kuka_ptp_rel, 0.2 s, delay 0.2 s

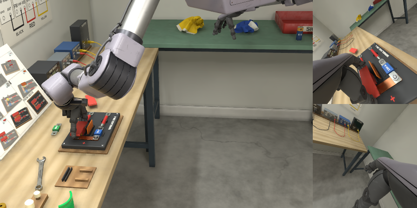R joints -26 60 114 34 -44 31, 408 -474 183, 0 0 -100, 100 0 0, 96, tips 15 -12 123, 26 105 124, 5 106 125, -16 106 122, -40 102 103. L joints -27 44 106 66 -47 -49, 314 398 53, 2 3 -100, -68 73 1, 86, tips 15 3 124, 25 -99 126, 5 -99 126, -12 -42 57, -28 -40 51. Torso joints 638. Base. Camera -723 882 704, 69 -56 -46, -64 -77 -3

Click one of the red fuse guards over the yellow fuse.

R: PTP_REL {A1 -0.03, A2 0.06, A3 0.00, A4 0.01, A5 0.04, A6 0.05}
L: PTP_REL {A1 0.32, A2 -0.58, A3 -0.50, A4 -0.12, A5 -0.23, A6 -0.54}
L: GRIP(69.8)
L: SET_ring({ring_x 0.1, ring_y -0.6, ring_z -1.4})
L: SET_little({little_x 0.2, little_y -1.1, little_z -1.1})
